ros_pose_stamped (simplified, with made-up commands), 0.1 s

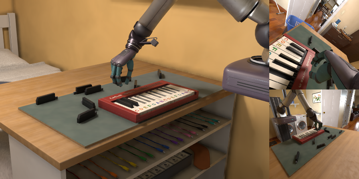R 551 215 92, 0 0 -100, 10 100 0, 22, tips 15 28 124, 24 65 125, 6 66 125, -10 40 66, -21 39 59. Base. Camera -355 1107 496, 65 -69 -32, -72 -69 3
pose: {position: {x: 0.5505, y: 0.2149, z: 0.0924}, orientation: {x: -0.048, y: -0.999, z: 0.001, w: 0.002}}
gripper: {position: 0.0220}
thumb: {thumb_x: 0.0152, thumb_y: 0.0284, thumb_z: 0.1239}
index: {index_x: 0.0238, index_y: 0.0653, index_z: 0.1249}
middle: {middle_x: 0.0063, middle_y: 0.0655, middle_z: 0.1253}
ring: {ring_x: -0.0097, ring_y: 0.0404, ring_z: 0.0663}
little: {little_x: -0.0210, little_y: 0.0393, little_z: 0.0595}
base: {forward: 0.0000, left: 0.0000, turn_left: 0.000}

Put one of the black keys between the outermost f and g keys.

pose: {position: {x: 0.5826, y: 0.2917, z: 0.0924}, orientation: {x: -0.061, y: -0.998, z: 0.001, w: -0.002}}
thumb: {thumb_x: 0.0154, thumb_y: 0.0285, thumb_z: 0.1239}
index: {index_x: 0.0245, index_y: 0.0656, index_z: 0.1256}
middle: {middle_x: 0.0063, middle_y: 0.0656, middle_z: 0.1253}
little: {little_x: -0.0207, little_y: 0.0393, little_z: 0.0597}
